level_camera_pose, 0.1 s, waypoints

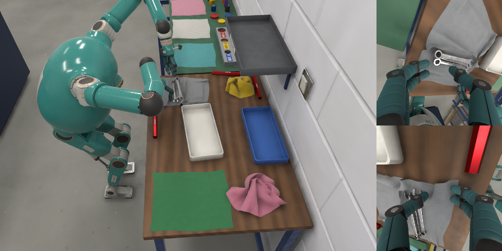R -131 1021 1107, 25 97 4, -95 25 -17, 42, tips 0 -30 145, 12 29 147, -12 29 147. L -94 983 1295, 17 90 -39, 43 -43 -80, 38, tips 0 28 146, 12 -27 147, -12 -27 147. Base. Camera 1045, -1 74 68, 100 1 0
R467755527525597504405525483042t500500500i500500500m500500500 L476746574517590461543457420038t500500500i500500500m500500500 B500500500

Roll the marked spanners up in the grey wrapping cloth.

R467756527525597504405525483046t500499501i500503501m500505501 L474747574525592469565460435033t500496499i500503500m500503500 B500501500
